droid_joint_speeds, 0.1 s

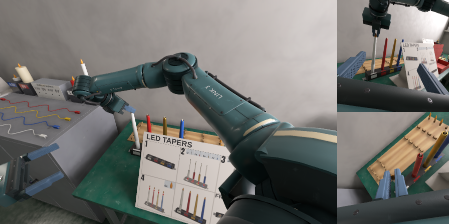R joints 101 17 -113 66 -107 104 130, 589 -249 283, 10 -68 -72, -99 -10 -5, 10. L joints 80 36 -112 74 23 61 -129, 510 42 261, -5 -100 7, -100 5 -5, 110. Torso joints 417. Base. Head -39 34. Camera 95 -55 613, 64 -52 -56, -63 -78 0

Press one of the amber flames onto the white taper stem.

[0.04, 0.00, 0.01, 0.02, 0.01, 0.04, -0.01, 1.00, 0.00, 0.01, 0.00, 0.02, 0.00, -0.01, 0.00, 0.00, -0.001, 0.000, 0.000, 0.00, 0.00, 0.00]
